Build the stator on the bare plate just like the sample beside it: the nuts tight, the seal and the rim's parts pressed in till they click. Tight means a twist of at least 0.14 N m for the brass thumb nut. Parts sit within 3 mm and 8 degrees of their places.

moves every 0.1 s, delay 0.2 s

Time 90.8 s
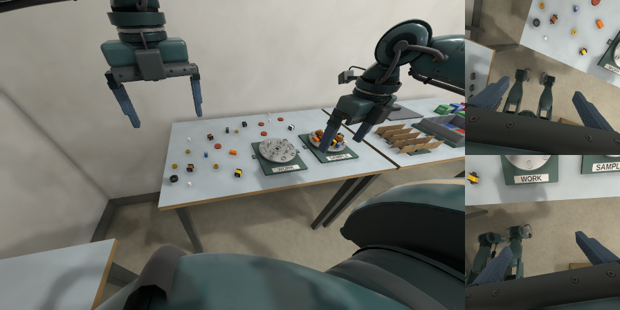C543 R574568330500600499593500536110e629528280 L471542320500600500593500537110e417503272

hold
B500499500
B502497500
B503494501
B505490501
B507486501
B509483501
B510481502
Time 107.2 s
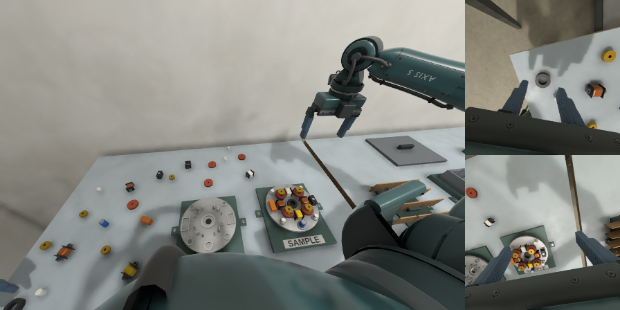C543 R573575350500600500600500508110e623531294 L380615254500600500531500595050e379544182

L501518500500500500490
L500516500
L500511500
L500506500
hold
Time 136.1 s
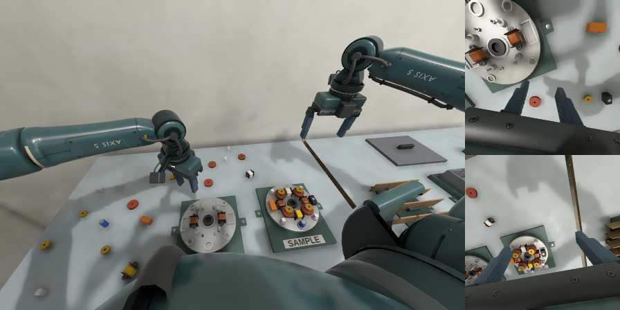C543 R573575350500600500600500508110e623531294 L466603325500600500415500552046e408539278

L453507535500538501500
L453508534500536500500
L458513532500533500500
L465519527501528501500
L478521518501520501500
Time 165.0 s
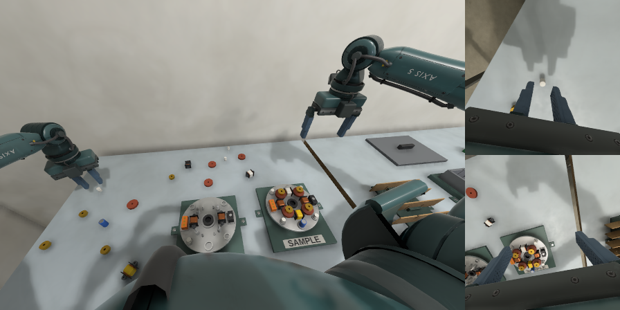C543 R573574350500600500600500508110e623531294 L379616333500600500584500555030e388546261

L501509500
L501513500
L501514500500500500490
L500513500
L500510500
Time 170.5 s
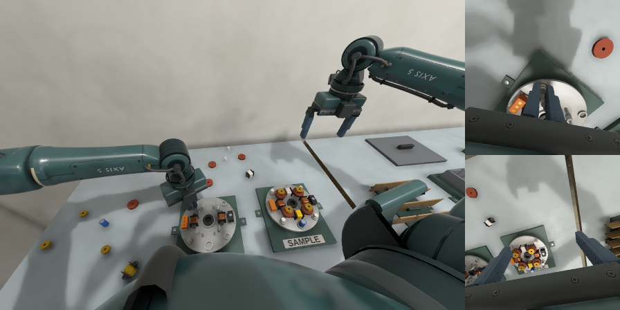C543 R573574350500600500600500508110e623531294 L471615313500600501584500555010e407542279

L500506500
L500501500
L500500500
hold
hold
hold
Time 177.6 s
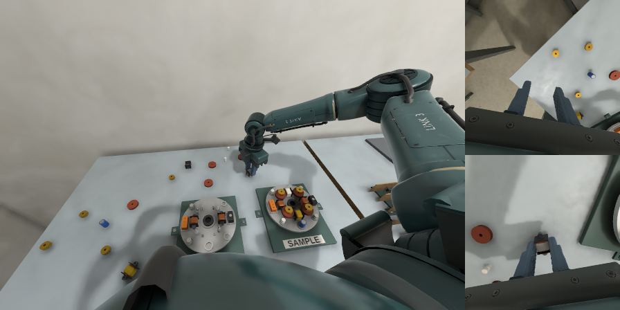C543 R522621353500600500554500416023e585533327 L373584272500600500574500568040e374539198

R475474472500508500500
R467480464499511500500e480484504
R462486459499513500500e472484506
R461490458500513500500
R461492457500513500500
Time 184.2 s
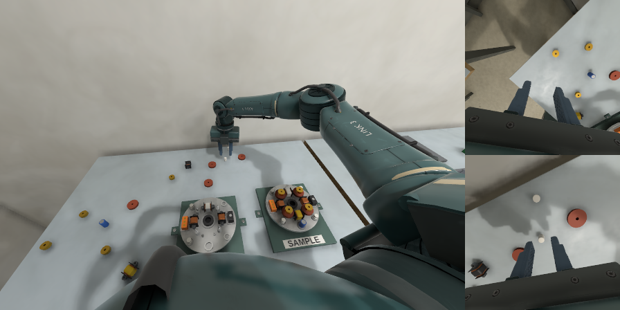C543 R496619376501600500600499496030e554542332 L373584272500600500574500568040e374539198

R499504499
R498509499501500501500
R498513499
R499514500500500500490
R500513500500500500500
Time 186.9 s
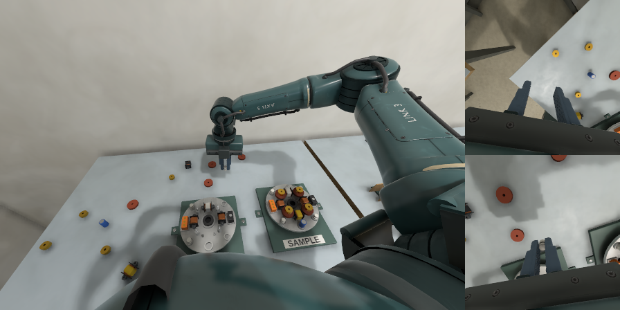C543 R498606340500600500600500500010e569529330 L373584272500600500574500568040e374539198

R503496435500498500500e495490499
R503497434500498499500e488493501
R503499436499498499500e481494502
R503505445499498500500e477498502
R502512456
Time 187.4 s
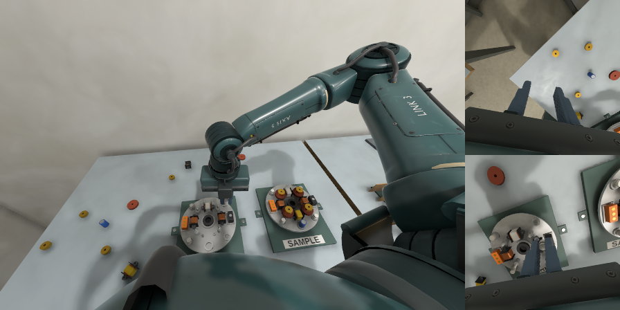C543 R500603306500600501600500504010e568523330 L373584272500600500574500568040e374539198

R501518475
R500521491
R499518500
R500512501
R500505500
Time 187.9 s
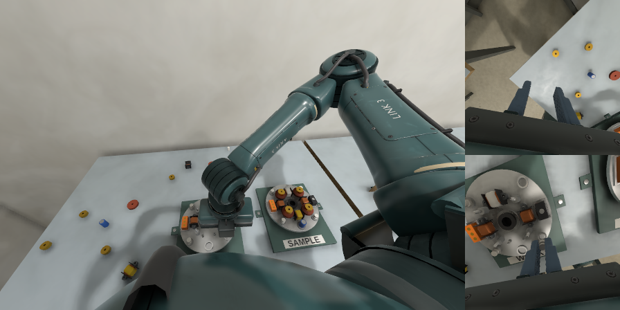C543 R501610290500600500600500505010e558526331 L373584272500600500574500568040e374539198

hold
hold
R500502500
R499504499500500499500
R499506499
R500507500
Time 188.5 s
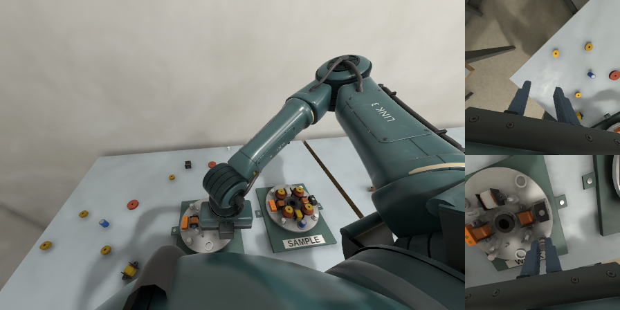C543 R501613290500600500600500505010e557529331 L373584272500600500574500568040e374539198

hold
R500502500
hold
hold
R500502501
R500501502
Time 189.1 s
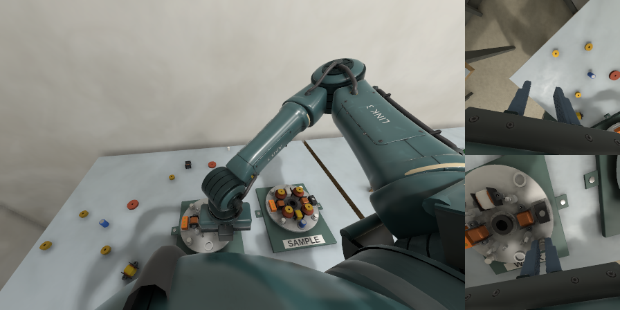C543 R501615290501600500600499505010e556530332 L373584272500600500574500568040e374539198

R499500502
hold
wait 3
R500501501
hold
hold
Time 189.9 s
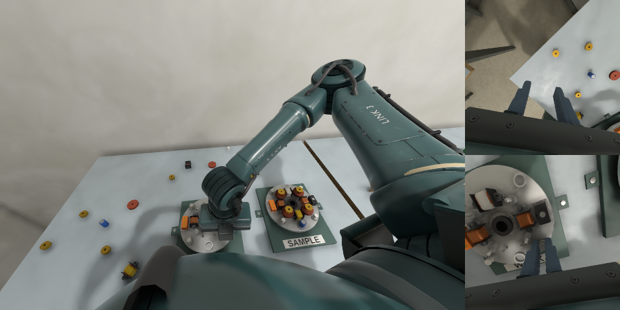C543 R501616290501600499600499505010e556530332 L373584272500600500574500568040e374539198

hold
R499503501
R500507500
R500509500
R500512500
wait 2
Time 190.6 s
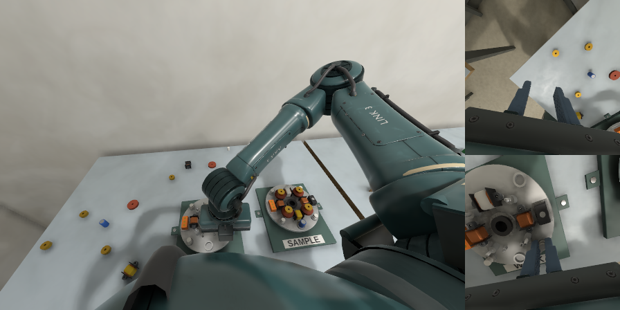C543 R501616291500600500600500505010e556531332 L373584272500600500574500568040e374539198

R500506500
R500502500
R500501500
hold
hold
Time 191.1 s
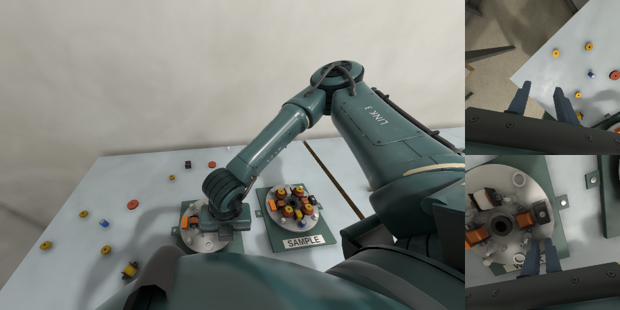C543 R501616290501600500600499505010e556531332 L373584272500600500574500568040e374539198

hold
R500501500500500500510
R500501500500500500508
hold
hold
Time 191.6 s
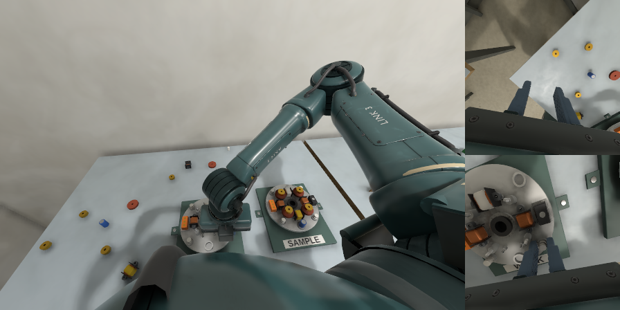C543 R501616290500600500600500505020e556531332 L373584272500600500574500568040e374539198

R500499500
R500495500
R499490500
R500482500e504486498
R500477502500500500535e505482496
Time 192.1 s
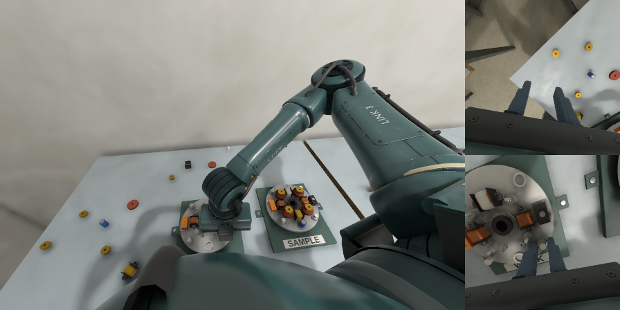C543 R501615290501600500600500505018e556531332 L373584272500600500574500568040e374539198

R496475516
R492477533
R488486549
R486497559
R485504563e503509502
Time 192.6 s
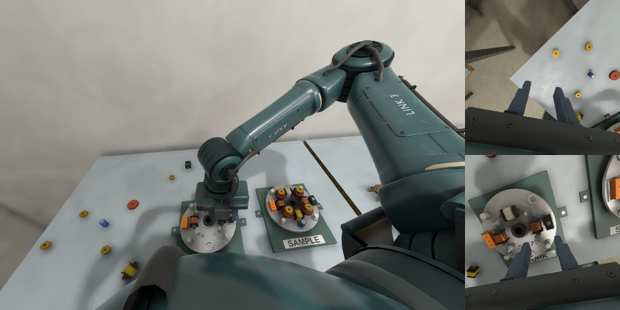C543 R498603300500600500600500505046e562523330 L373584272500600500574500568040e374539198

R485507565e496507502
R486507564
R485507564
R484508564
R485510563500500501500
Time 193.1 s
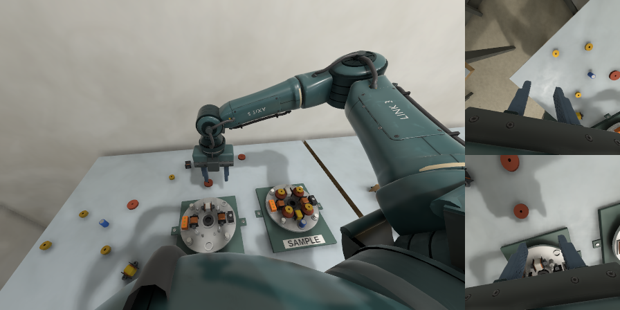C543 R490606334501600499600499505053e562527331 L373584272500600500574500568040e374539198

R486515559
R488520551
R491524534
R495523518
R497514507
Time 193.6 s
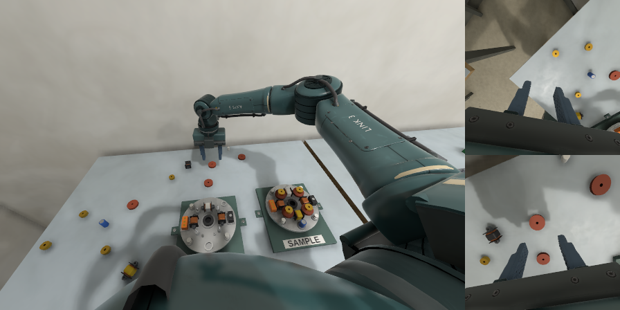C543 R483613364500600499600500505053e549537332 L373584272500600500574500568040e374539198

R499505502
hold
hold
R499505501501500500500
R498511502
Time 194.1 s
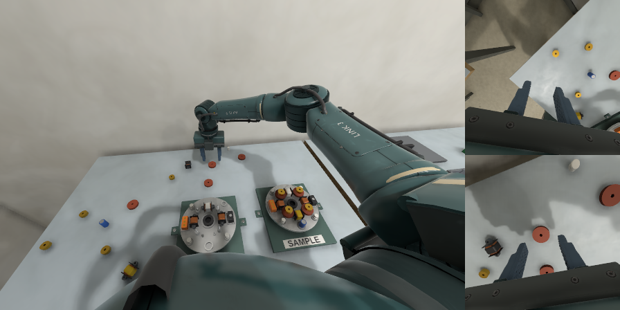C543 R482618367500600500600500505053e545542332 L373584272500600500574500568040e374539198

R498516502
R499518501500500500490
R500515501
R500511500
R500506500
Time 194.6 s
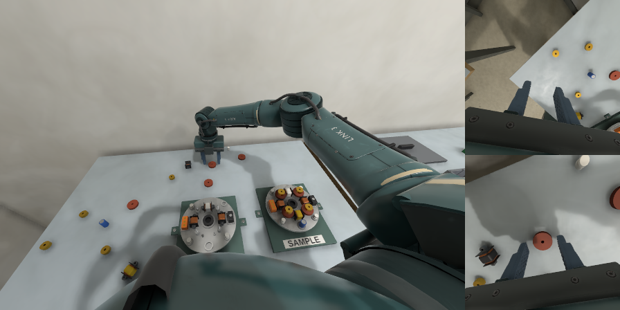C543 R481625368500600500600500505045e543545331 L373584272500600500574500568040e374539198

R500502500
hold
R500500500500500500484
hold
hold
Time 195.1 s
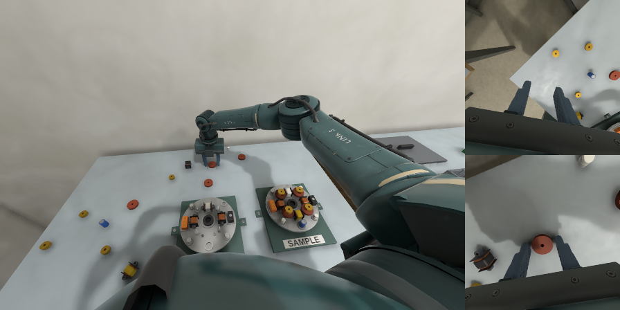C543 R481627368500600500600500505042e543547331 L373584272500600500574500568040e374539198

hold
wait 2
R500495500
R500490500
R500482500
R500476498500501500500e504482502
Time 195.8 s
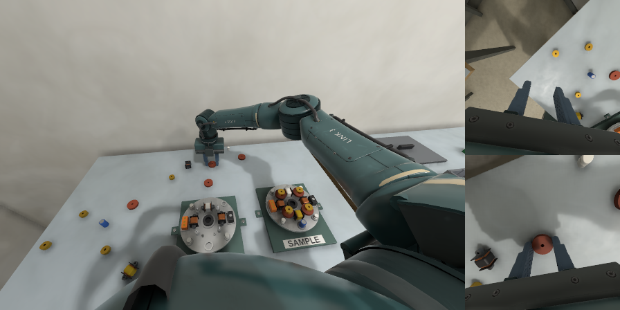C543 R481626368500600500600500505033e543547331 L373584272500600500574500568040e374539198

R499471488500504500500
R498468475500508500500
R497473458500513500500
R497481447499517500500
R496487440499520500500
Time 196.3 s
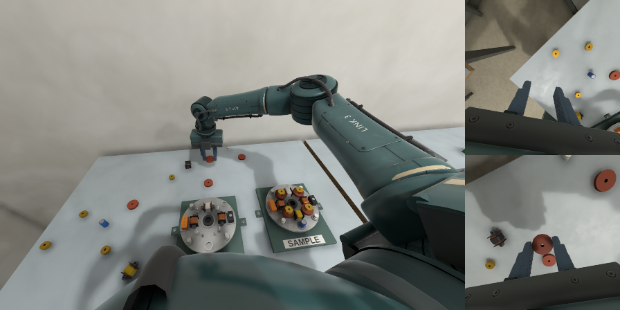C543 R481612360500600501600500497033e547537332 L373584272500600500574500568040e374539198

R495491439499522500500
R495493438499522500500
R496495439499521500500e493486497
R496498442499520500500e488486496
R496502448499518500500
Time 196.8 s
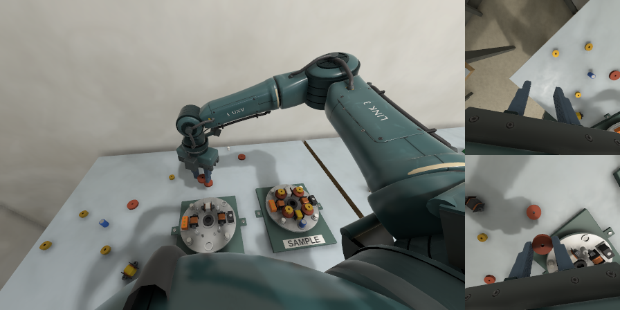C543 R479606328500600501592501460033e551527331 L373584272500600500574500568040e374539198

R497507463499513500500
R498509477499508500500
R499507489
hold
hold
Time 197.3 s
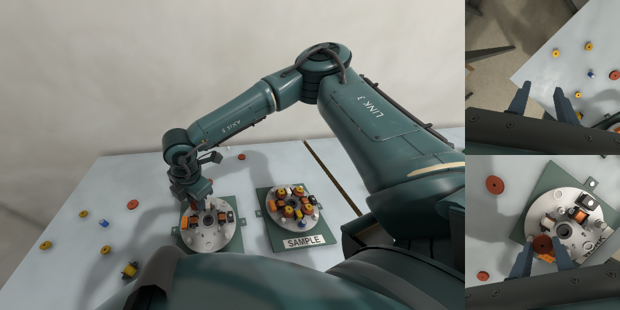C543 R478608308500600500580500439033e545524329 L373584272500600500574500568040e374539198

R500500500
R500501500
R500503501
R500506501
R500508501501500500500
R500508501
R500505500
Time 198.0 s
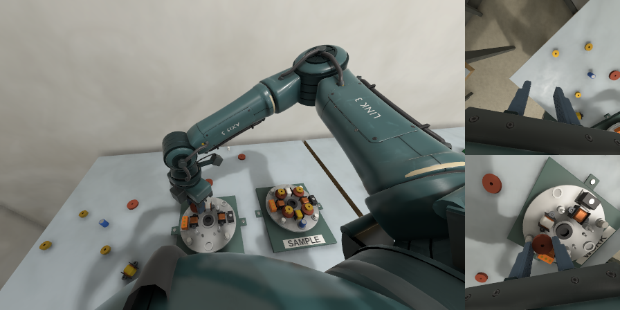C543 R478609308500600500580500439033e544525330 L373584272500600500574500568040e374539198

hold
hold
hold
R500503500
R500505500
R500506500
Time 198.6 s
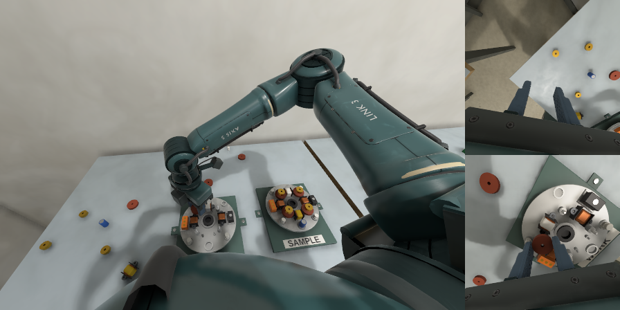C543 R478612308500600501579500439033e543526330 L373584272500600500574500568040e374539198

R500506500
hold
hold
R499501500500500500510
R499501500500500500508
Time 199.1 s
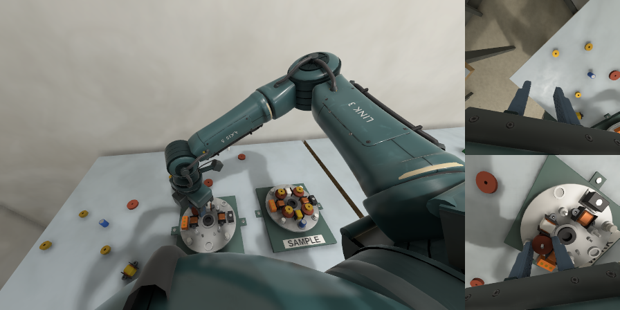C543 R478614308500600501580500439033e543527330 L373584272500600500574500568040e374539198

hold
R500501501
hold
R500497501
R500493500
